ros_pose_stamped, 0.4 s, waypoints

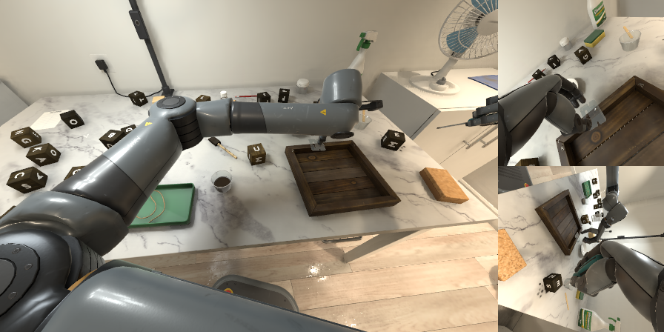R 597 -469 200, 60 11 -79, -22 98 -3, 2, tips 24 36 123, 25 62 126, 6 46 119, -14 43 56. L 611 -118 74, -3 -11 -99, -98 -20 5, 34, tips 17 -22 124, 26 -72 125, 6 -72 124, -15 -73 121. Base. Head 13 50. Camera 126 16 439, 63 14 -76, 22 -98 0
right_pose: {position: {x: 0.5970, y: -0.4692, z: 0.2000}, orientation: {x: -0.107, y: 0.940, z: 0.023, w: 0.322}}
right_gripper: {position: 0.0017}
right_thumb: {thumb_x: 0.0244, thumb_y: 0.0357, thumb_z: 0.1226}
right_index: {index_x: 0.0249, index_y: 0.0623, index_z: 0.1261}
right_middle: {middle_x: 0.0056, middle_y: 0.0456, middle_z: 0.1193}
right_ring: {ring_x: -0.0136, ring_y: 0.0432, ring_z: 0.0562}
left_pose: {position: {x: 0.6112, y: -0.1179, z: 0.0744}, orientation: {x: 0.773, y: -0.631, z: 0.023, w: 0.053}}
left_gripper: {position: 0.0340}
left_thumb: {thumb_x: 0.0167, thumb_y: -0.0216, thumb_z: 0.1235}
left_index: {index_x: 0.0258, index_y: -0.0722, index_z: 0.1245}
left_middle: {middle_x: 0.0056, middle_y: -0.0721, middle_z: 0.1245}
left_ring: {ring_x: -0.0149, ring_y: -0.0728, ring_z: 0.1209}
base: {forward: 0.0000, left: 0.0000, turn_left: 0.000}
head: {pan: 0.219, tilt: 0.866}

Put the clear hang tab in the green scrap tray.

right_pose: {position: {x: 0.5926, y: -0.5413, z: 0.2085}, orientation: {x: -0.060, y: 0.918, z: 0.023, w: 0.391}}
right_gripper: {position: 0.0006}
right_thumb: {thumb_x: 0.0224, thumb_y: 0.0467, thumb_z: 0.1185}
right_index: {index_x: 0.0228, index_y: 0.0481, index_z: 0.1211}
right_middle: {middle_x: 0.0056, middle_y: 0.0486, middle_z: 0.1213}
right_ring: {ring_x: -0.0135, ring_y: 0.0432, ring_z: 0.0562}
left_pose: {position: {x: 0.6175, y: -0.1243, z: 0.0738}, orientation: {x: 0.794, y: -0.608, z: -0.010, w: 0.006}}
left_gripper: {position: 0.0345}
left_thumb: {thumb_x: 0.0170, thumb_y: -0.0209, thumb_z: 0.1237}
left_index: {index_x: 0.0260, index_y: -0.0721, index_z: 0.1245}
left_ring: {ring_x: -0.0150, ring_y: -0.0726, ring_z: 0.1209}
base: {forward: 0.0000, left: 0.0002, turn_left: 0.000}
